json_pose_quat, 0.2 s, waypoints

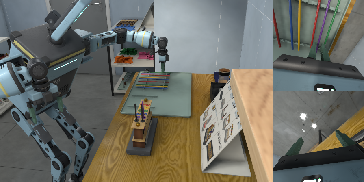R 379 -329 233, 0 0 -100, 25 97 0, 110. L 412 710 51, 1 0 -100, -34 94 0, 15. Base. Camera 1217 -954 804, -48 76 -45, 86 51 -5
{"right": {"position": [0.379, -0.329, 0.233], "rotation": [0.002, 0.127, 0.992, 0.001], "gripper": 0.110}, "left": {"position": [0.412, 0.710, 0.051], "rotation": [0.002, -0.173, 0.985, -0.002], "gripper": 0.015}, "base": [0.000, 0.000, 0.000]}

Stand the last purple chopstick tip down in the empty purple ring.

{"left": {"position": [0.411, 0.709, 0.031]}}
